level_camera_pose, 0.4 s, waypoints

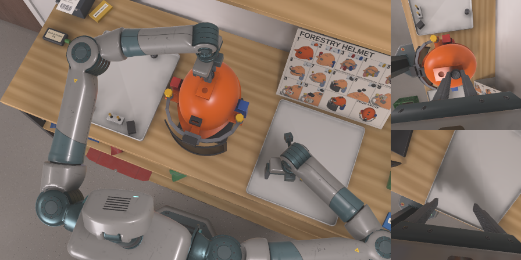R 225 1560 343, 0 100 0, 100 0 -7, 111. L -27 1320 633, 2 100 7, 36 -7 93, 30. Base. Camera 1657, -5 95 32, 100 6 0
R556890336500600500600500493111 L493830408502600507536493593030 B500500500

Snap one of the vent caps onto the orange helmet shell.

L493832408503600507536493593021
